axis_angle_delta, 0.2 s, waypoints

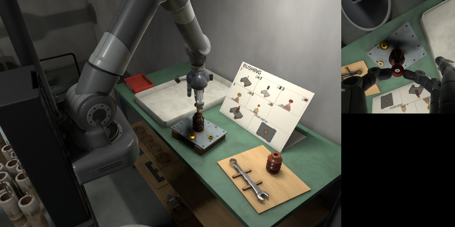R 539 207 201, 0 0 -100, 39 92 1, 23, tips 0 -26 158, 30 97 175, 0 20 160, -30 99 175. Base. Camera 12 -686 885, 32 75 -58, 90 -44 -6

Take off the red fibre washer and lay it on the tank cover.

position: -0.1 2.4 0.6; rotation: -0.03 0.03 -1.00 13.4; gripper: 0.8; thumb: 0.0 0.5 -0.2; index: 0.0 -0.2 0.1; middle: 0.0 -0.8 -0.3; ring: 0.0 0.0 0.0
base: 0.0 0.0 0.0
